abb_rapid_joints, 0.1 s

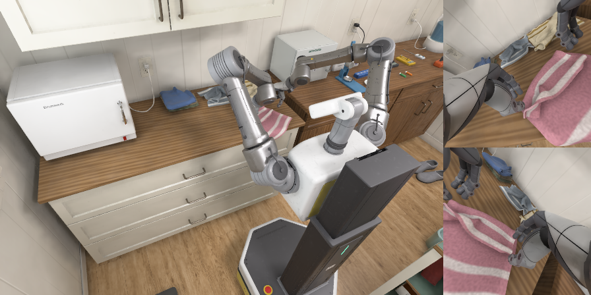R joints 121 66 -120 108 -87 34 -140, 599 -148 533, 0 0 -100, 90 43 0, 40, tips 14 23 134, 25 78 136, 7 79 136, -11 79 131. L joints 133 39 -119 111 -94 55 -74, 549 33 528, 0 0 -100, -99 -17 0, 16, tips 16 -35 135, 25 -67 135, 6 -67 135, -11 -65 132. Torso joints 539. Base. Camera -358 633 1375, 63 -31 -71, -42 -91 3
T_ROB_R: MoveAbsJ [121.2,66.0,-119.9,107.8,-86.7,33.5,-139.7], vmax, fine, tool0;
T_ROB_R: g_MoveTo 39.8;
T_ROB_R: Set_thumb [14.0,22.6,134.1];
T_ROB_R: Set_index [24.9,78.2,135.8];
T_ROB_R: Set_middle [6.8,78.9,135.7];
T_ROB_R: Set_ring [-11.5,79.4,131.3];
T_ROB_L: MoveAbsJ [133.2,39.5,-119.3,110.9,-94.1,54.9,-73.7], vmax, fine, tool0;
T_ROB_L: g_MoveTo 16.0;
T_ROB_L: Set_thumb [15.9,-34.8,134.5];
T_ROB_L: Set_index [24.6,-67.1,135.4];
T_ROB_L: Set_middle [6.3,-67.0,135.3];
T_ROB_L: Set_ring [-11.2,-64.7,131.8];
Set_torso [539.2];
Set_base [0.0,0.0,0.0];

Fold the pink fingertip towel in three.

T_ROB_R: MoveAbsJ [118.8,64.3,-118.1,104.1,-83.1,33.0,-145.4], vmax, fine, tool0;
T_ROB_R: g_MoveTo 40.4;
T_ROB_R: Set_thumb [14.2,22.4,134.2];
T_ROB_R: Set_ring [-11.4,79.0,131.7];
T_ROB_L: MoveAbsJ [133.4,37.5,-120.2,108.3,-90.6,57.4,-70.9], vmax, fine, tool0;
T_ROB_L: g_MoveTo 7.4;
T_ROB_L: Set_thumb [16.9,-39.8,134.6];
T_ROB_L: Set_index [24.6,-62.1,135.5];
T_ROB_L: Set_middle [6.3,-61.9,135.3];
T_ROB_L: Set_ring [-11.2,-60.7,131.7];
Set_base [0.0,0.1,0.0];
